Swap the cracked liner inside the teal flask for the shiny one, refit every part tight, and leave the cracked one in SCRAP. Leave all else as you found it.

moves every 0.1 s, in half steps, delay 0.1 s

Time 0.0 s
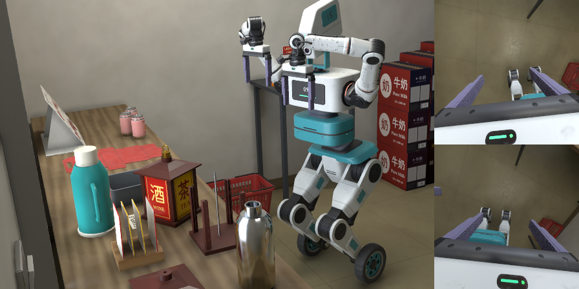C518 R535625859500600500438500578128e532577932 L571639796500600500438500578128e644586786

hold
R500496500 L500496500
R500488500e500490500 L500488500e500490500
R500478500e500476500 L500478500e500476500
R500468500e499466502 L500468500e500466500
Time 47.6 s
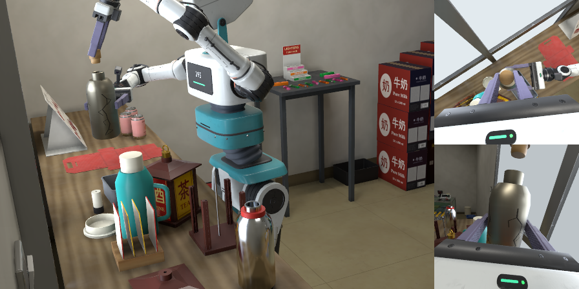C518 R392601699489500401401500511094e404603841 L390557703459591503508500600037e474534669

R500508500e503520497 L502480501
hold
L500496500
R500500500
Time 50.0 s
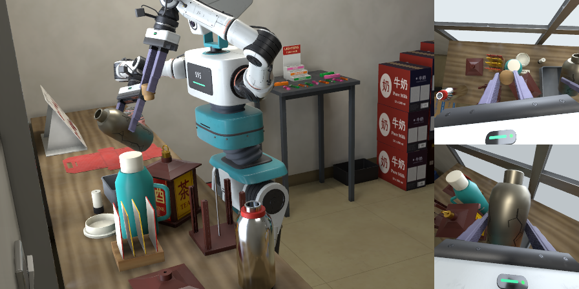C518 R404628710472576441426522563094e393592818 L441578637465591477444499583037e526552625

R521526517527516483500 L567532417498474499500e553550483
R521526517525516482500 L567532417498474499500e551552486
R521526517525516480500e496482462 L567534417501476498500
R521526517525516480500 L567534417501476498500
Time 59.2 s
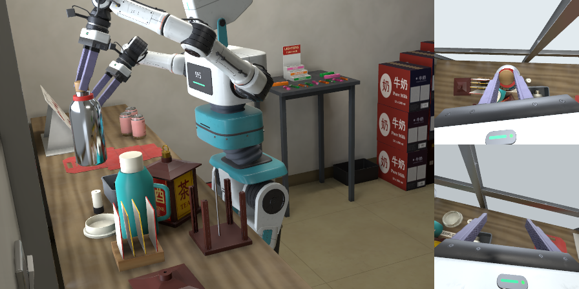C518 R375607742435568467455500590107e401578835 L389578649464591480450500587037e481546645

L502606501501514498500e514544456
L502606501501514498500e512544461
L502606501501514498500e509544467
L502602501500514500500e505542472
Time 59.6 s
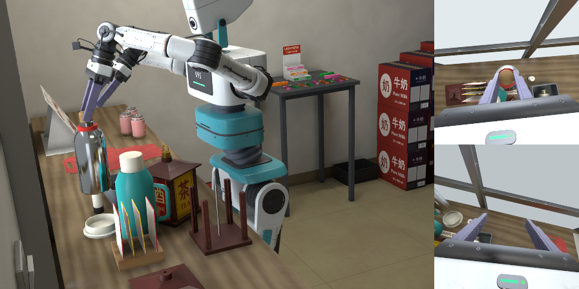C518 R375607742435568467455500590107e401578835 L389601649462591484460500592037e484555635

L502584501500510500500
L502562501501508498500
L502532501
hold
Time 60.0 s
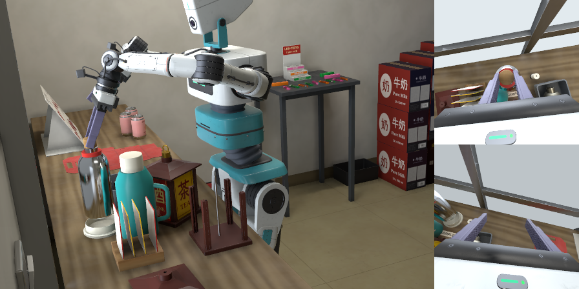C518 R375607742435568467455500590107e401578835 L389620649461591487468500595037e485564630

hold
hold
hold
hold
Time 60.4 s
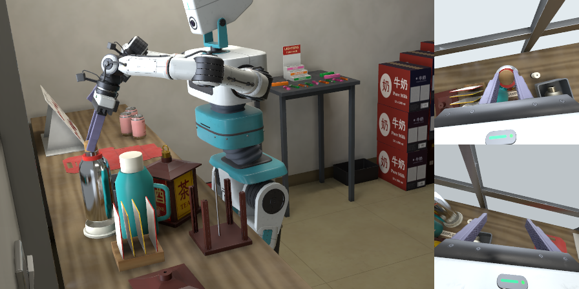C518 R375607742435568467455500590107e401578835 L389622649461591487469500595037e485564630

R501500503
R502500505
hold
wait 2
L497514501
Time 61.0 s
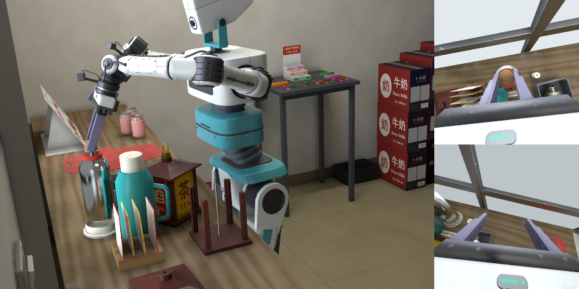C518 R375607743435568467455500590107e401578836 L389622649461591487469500595037e485564630

L495528502
L497538503
L499536502
L502536501
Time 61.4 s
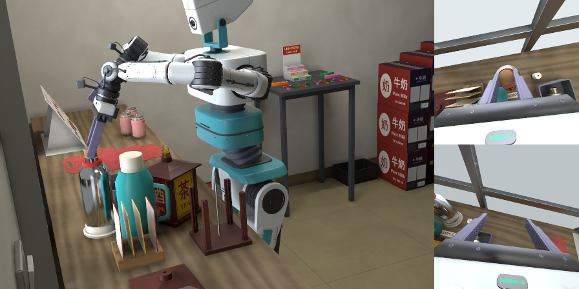C518 R375607743435568467455500590107e401578836 L388628650461591487469500595037e484567630

L502532501e499508497
L502520501e500502500
hold
L500512500
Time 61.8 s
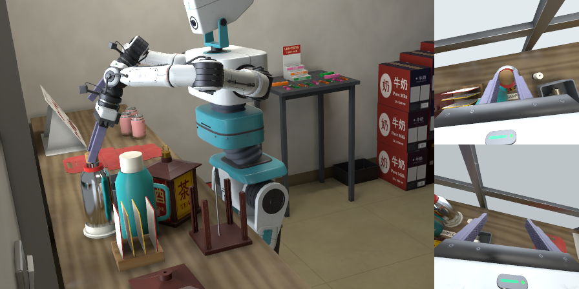C518 R375607743434568467455500590107e401578836 L389631649460591487468500595037e484568629

L499504502
hold
hold
hold
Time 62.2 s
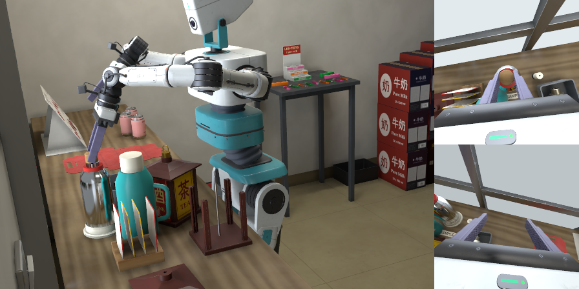C518 R375607743435568467455500590107e401578836 L388631649461591487468500595037e484568629

L502504501
L500506500500500500517
hold
hold
hold
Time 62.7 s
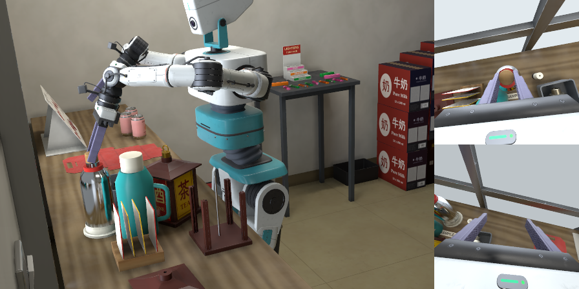C518 R375607743434568467455500590107e401578836 L388631649461591486468501595037e484568629

hold
hold
L502496501
L504476500501502498500
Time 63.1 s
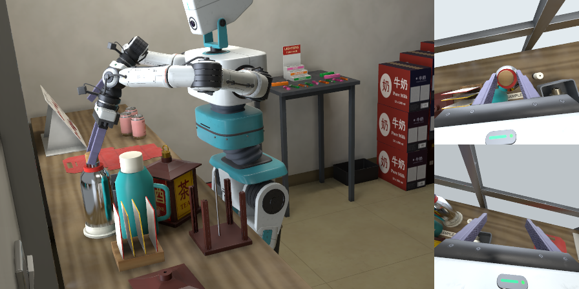C518 R375607743435568467455500590107e401578836 L388632649461591487469500595054e484568629

L510456496502502494500
L533450488504504491500
L560454481505504489540
L578472474503506486540e555486477
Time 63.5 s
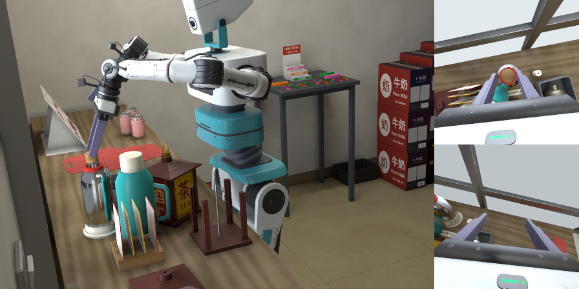C518 R375607743435568467455500590107e401578836 L392624648464593489470500595054e486566629

L586492470503506486540
L588502469503504486540
L588502471503504486540
L573500476503504488538
